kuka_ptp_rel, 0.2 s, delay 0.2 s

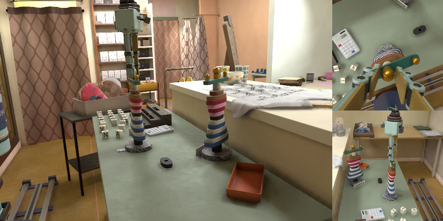R joints 18 34 109 0 37 -167, 713 -223 349, 0 0 -100, -52 -86 0, 37. Torso joints 254. Base. Camera 503 -1323 416, 29 93 -22, 95 -31 -4

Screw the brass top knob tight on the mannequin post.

GRIP(20.3)
